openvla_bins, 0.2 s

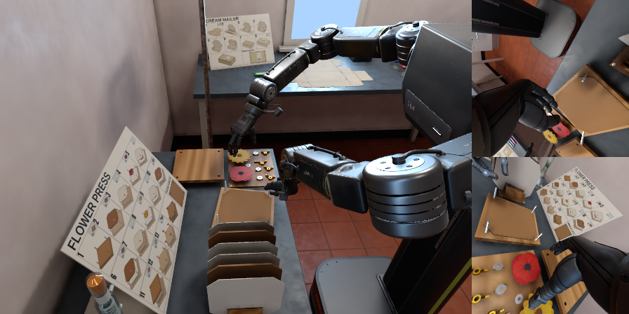R 27 -33 1058, 1 79 61, -74 41 -53, 81, tips 13 -11 103, 20 89 104, 5 90 105, -9 33 56, -18 32 51. L 98 91 870, -65 20 73, -74 -36 -57, 12, tips 13 -27 104, 20 -51 106, 5 -51 105, -9 -34 55, -18 -33 50. Base. Camera 736, 0 -79 -61

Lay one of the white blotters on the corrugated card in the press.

128 128 128 128 128 128 255 128 128 128 128 128 128 128 128 128 128 128 128 128 128 128 114 118 106 143 107 88 37 128 128 128 128 128 128 128 128 128 128 128 128 128 128 128 128 128 128
